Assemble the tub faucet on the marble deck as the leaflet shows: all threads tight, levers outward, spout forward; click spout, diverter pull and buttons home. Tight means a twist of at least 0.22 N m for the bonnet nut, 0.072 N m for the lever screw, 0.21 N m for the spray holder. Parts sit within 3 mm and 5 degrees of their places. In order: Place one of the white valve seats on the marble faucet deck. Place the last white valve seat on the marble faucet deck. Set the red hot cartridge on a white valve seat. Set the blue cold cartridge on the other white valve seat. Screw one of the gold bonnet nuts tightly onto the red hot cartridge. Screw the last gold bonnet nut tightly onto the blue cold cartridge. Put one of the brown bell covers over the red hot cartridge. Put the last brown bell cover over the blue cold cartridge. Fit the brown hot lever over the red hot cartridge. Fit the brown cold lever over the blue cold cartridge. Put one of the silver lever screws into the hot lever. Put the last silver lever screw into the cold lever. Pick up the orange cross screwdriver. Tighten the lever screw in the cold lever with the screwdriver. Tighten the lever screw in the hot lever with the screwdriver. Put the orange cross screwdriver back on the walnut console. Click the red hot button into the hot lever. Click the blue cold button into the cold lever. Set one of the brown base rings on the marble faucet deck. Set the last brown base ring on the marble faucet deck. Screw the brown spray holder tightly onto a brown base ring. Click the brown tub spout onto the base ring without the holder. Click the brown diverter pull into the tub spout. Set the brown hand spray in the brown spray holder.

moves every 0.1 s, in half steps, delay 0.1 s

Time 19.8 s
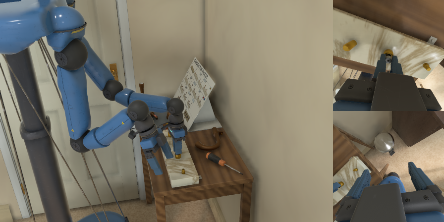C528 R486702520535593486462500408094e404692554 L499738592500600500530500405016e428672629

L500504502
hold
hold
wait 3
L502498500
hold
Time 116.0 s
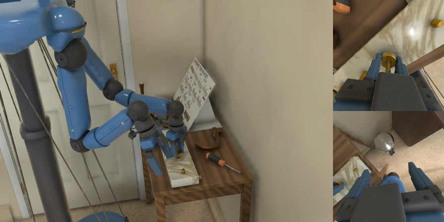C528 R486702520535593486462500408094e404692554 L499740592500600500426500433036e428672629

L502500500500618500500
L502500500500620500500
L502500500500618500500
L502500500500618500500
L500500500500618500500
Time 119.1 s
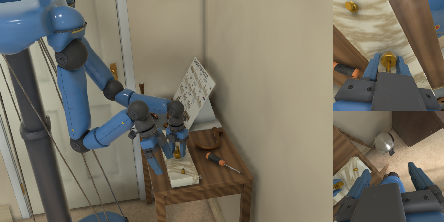C528 R486702520535593486462500408094e404692554 L499741592500600500411501546044e429672629

L498500500500388500500
L500500500500388500500
L500500500500388500500
L500498500498388500500
L500498500498388500500
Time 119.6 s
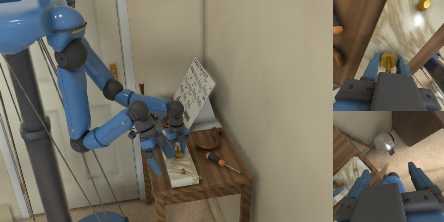C528 R486702520535593486462500408094e404692554 L499741592501600500417501444044e428672629

L500500500500388500500
L500500500500388500500
L500500500500388500500
L500500500500386500500
L500498500500388500500
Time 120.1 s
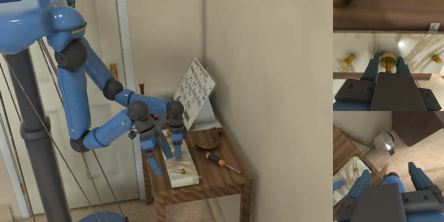C528 R486702520535593486462500408094e404692554 L499741592501600501509501400044e428672629

L500498500500388500500
L500500500500388500500
L500500500498388500500
L500498500498388500500
L500498500500388500500
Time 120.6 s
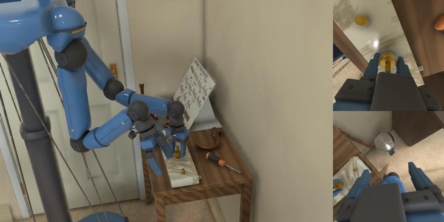C528 R486702520535593486462500408094e404692554 L499741592500600501592500460044e429671628

L500500500500388500500
L500500500500388500500
L500500500500414500485
L500498500500458500500
hold
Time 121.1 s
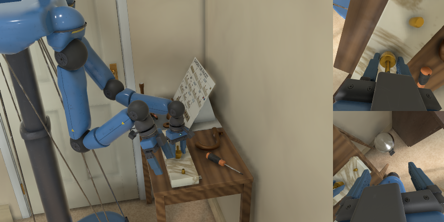C528 R486702520535593486462500408094e404692554 L499741592499600500583500556044e429671628

L498500500
hold
hold
L500500502500502500491
hold
hold
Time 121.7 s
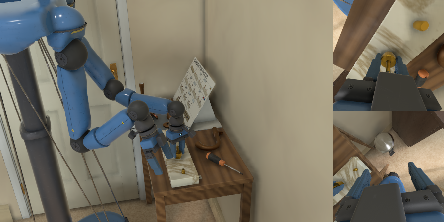C528 R486702520535593486462500408094e404692554 L499740592499600500581501559036e429671628

L500500502500546498500
L500502502500594498500
L500502502500610500500
L502502502502612498500
L502502502500612498500
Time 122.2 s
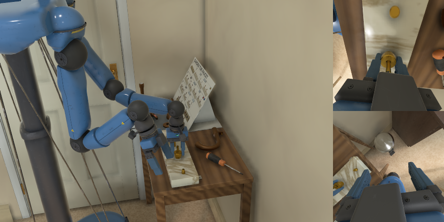C528 R486702520535593486462500408094e404692554 L499740592499600500600501497036e429671628

L502502502500612500500
L502502502500612500500
L502502502500614500500
L502502502500612498500
L502502502500612500500
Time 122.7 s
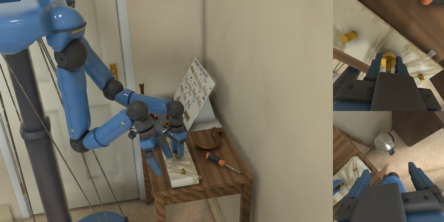C528 R486702520535593486462500408094e404692554 L499741592500600501546501411036e429672628

L502502500500614500500
L504502501500612500500
L504502501500612500500
L504502501500612500500
L502502500500612500500
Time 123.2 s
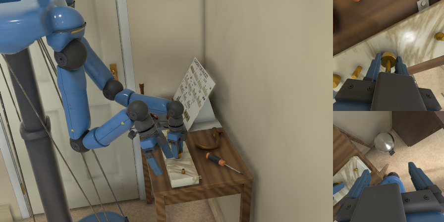C528 R486702520535593486462500408094e404692554 L499741592500600500445501416036e429672629

L502502500498614500500
L502502500498614500500
L502502500500612500500
L502502498500612500500
L502502498500612500500
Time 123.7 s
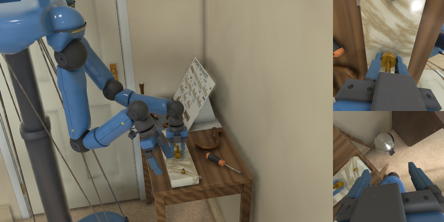C528 R486702520535593486462500408094e404692554 L499741592500600500400500507036e428672629

L502502498500612500500
L502502500500612500500
L500502500500612500500
L500502500500606500500
L500502500500568500500
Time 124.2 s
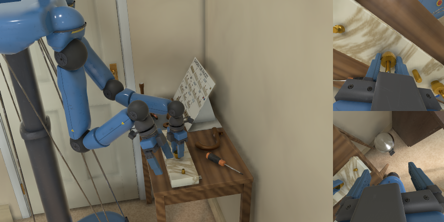C528 R486702520535593486462500408094e404692554 L499741592500600500455500589037e429672629

L500500500
hold
L498500500500502500500
hold
L500500500500504500500
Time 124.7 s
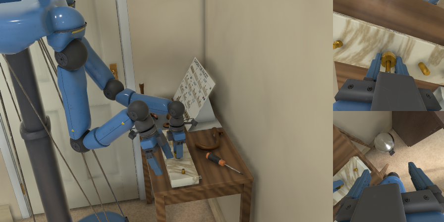C528 R486702520535593486462500408094e404692554 L499741592500600500475500597036e429672629

L500500500500516500500
L500500500500526500500
L500500500500520500500
hold
hold
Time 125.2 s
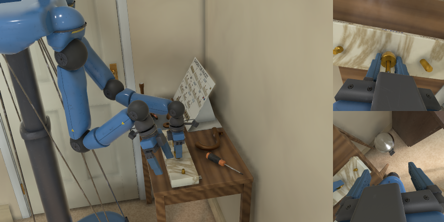C528 R486702520535593486462500408094e404692554 L499741592499600500486500599036e429671629

L498500500500504500510
hold
hold
hold
hold
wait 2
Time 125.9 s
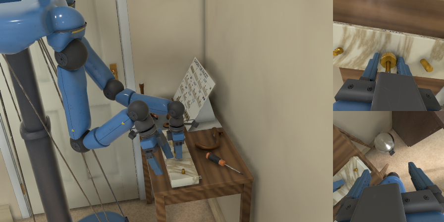C528 R486702520535593486462500408094e404692554 L499741592499600500488500599046e429671629

hold
L500482500
L500462500
L500448500
L500438502500500500519
L499432510
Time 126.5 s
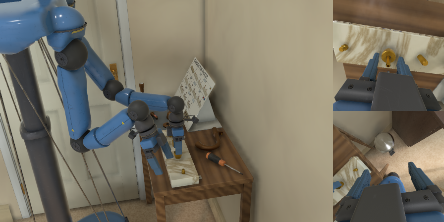C528 R486702520535593486462500408094e404692554 L499734592500600500488500599046e428672629

L494436525500496500500
L486464565500488500500
L479496602500480500500
L474512620500476502500
L474514623500476502500
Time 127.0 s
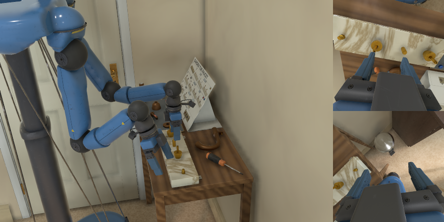C528 R486703520535593486462500408094e404692554 L497722605500600499480501598065e424677636

L474514622502476500500
L474514620502476500500
L474514620502478500500
L474514620502478500500
L474514620502476500500
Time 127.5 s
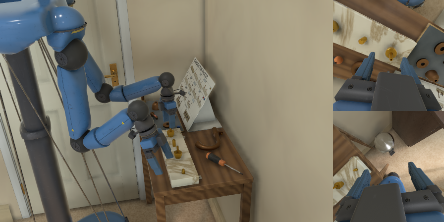C528 R486702520535593486462500408094e404692554 L490726639500600499458501591065e413685650

L474514620500476500500
L474514620500478500500
L476514622502478500500
L474514622502476500500
L474514620502476500500
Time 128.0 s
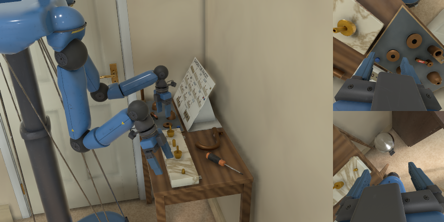C528 R486702520535593486462500408094e404692554 L483729673500600499439501579065e406687660

L474514620502478500500
L476512620502478500500
L476512620502476500500
L476514620502476500500
L476514620502478500500
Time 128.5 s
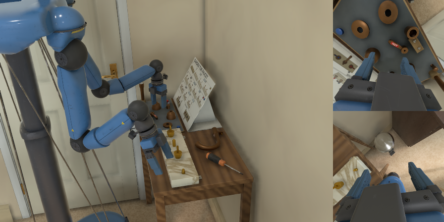C528 R486702520535593486462500408094e404692554 L476733706500600499423500564065e406686670

L477514614502480500500
L481520586502484500500
L490524553502490500500
L496516524500494500500
L499504506
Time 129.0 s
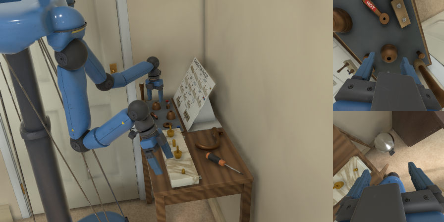C528 R486702520535593486462500408094e404692554 L471739732500600500413500550065e409682681

hold
hold
L502524500
L504548501
L502554500
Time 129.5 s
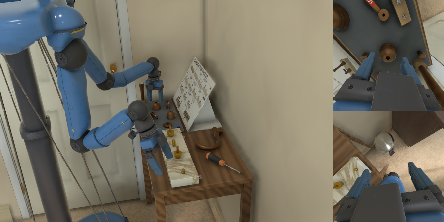C528 R486702520535593486462500408094e404692554 L471741733500600500413500549065e410682682

L500548500
L500530500
L500512500
hold
hold
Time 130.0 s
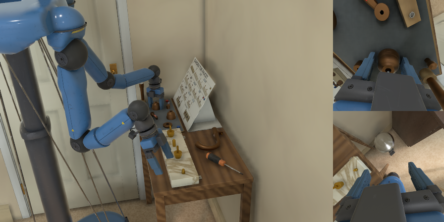C528 R486702520535593486462500408094e404692554 L471752733500600499413500549065e410681682

L500500500502500500482
L500500500
hold
hold
hold
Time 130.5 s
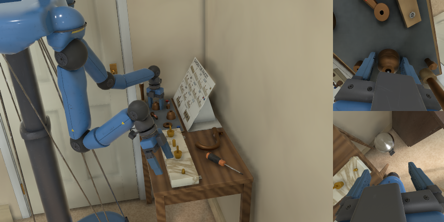C528 R486702520535593486462500408094e404692554 L471752733500600500413500549056e410682682

hold
hold
L500498500500500500491
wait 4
L498498500
hold
hold
hold
L504482474500500498500
L510468443502500498500
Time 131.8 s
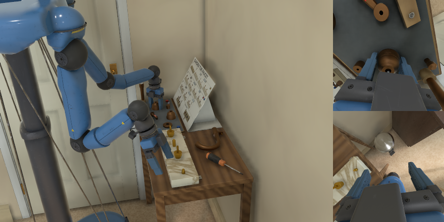C528 R486702520535593486462500408094e404692554 L471752733500600500413499549054e410682682

L517466414504500499500
L519466396504500499500
L521466388502500498500
L521468386502500498500
L521470386503500496500
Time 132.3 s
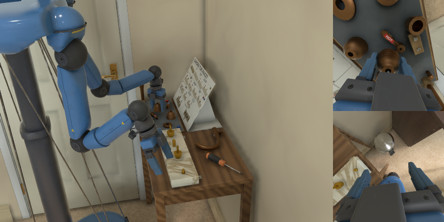C528 R486702520535593486462500408094e404692554 L475743709502600504413499549054e404687669

L523470388503500496500
L523468388504500499500
L521468386504500499500
L521470386502500498500
L523468388502500498500
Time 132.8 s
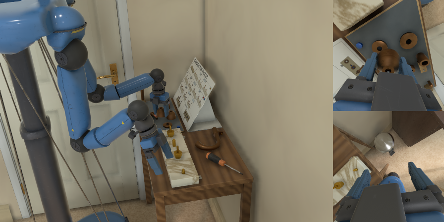C528 R486702520535593486462500408094e404692554 L481734678504600509413499549054e401689659

L523468386504500499500
L523468386504500499500
L523468388503500496500
L520472394503500496500
L516488419502500498500
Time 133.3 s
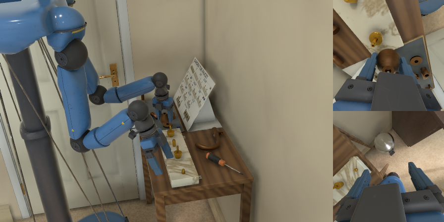C528 R486702520535593486462500408094e404692554 L486726647506599513413499548054e406687651

L510504447
L506508475
hold
hold
hold
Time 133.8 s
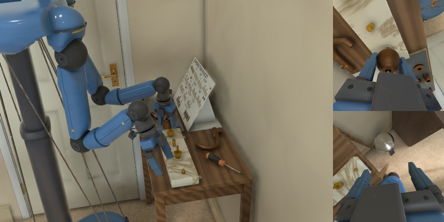C528 R486702520535593486462500408094e404692554 L489725633507599514413499548054e410686646

L509502520
L517508535
L516522529
L508536517
L503540508
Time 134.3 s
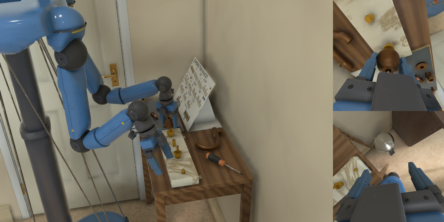C528 R486702520535593486462500408094e404692554 L491728639507599514412499548054e411685648

L500536502
L500522498
L500510500
hold
L502500502
